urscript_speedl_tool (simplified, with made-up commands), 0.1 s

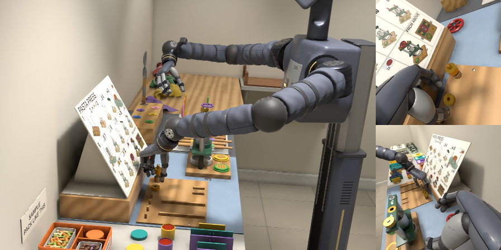R -23 464 1851, 49 73 -47, -70 0 -72, 62, tips 14 8 124, 24 85 125, 6 85 125, -10 40 66, -22 39 60. L -66 657 1460, 1 100 0, 67 0 -74, 43, tips 15 -18 124, 24 -75 125, 6 -76 126, -10 -40 66, -21 -39 59. Base. Camera 1521, 2 31 95, 100 -6 0

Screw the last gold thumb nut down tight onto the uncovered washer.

right: speedl(in_tool([0.000, 0.000, 0.000, 0.00, 0.00, 0.00]), a=5)
right: rq_move(90)
right: set_thumb([0.000, 0.000, 0.000])
right: set_index([0.000, 0.000, 0.000])
right: set_middle([0.000, 0.000, 0.000])
right: set_ring([0.000, 0.000, 0.000])
right: set_little([0.000, 0.000, 0.000])
left: speedl(in_tool([-0.001, -0.005, 0.067, 0.00, -0.04, 0.00]), a=5)
left: rq_move(141)
left: set_thumb([0.000, 0.000, 0.000])
left: set_index([0.000, 0.000, 0.000])
left: set_middle([0.000, 0.000, 0.000])
left: set_ring([0.000, 0.000, 0.000])
left: set_little([0.000, 0.000, 0.000])
set_base([0.000, 0.000, 0.00])
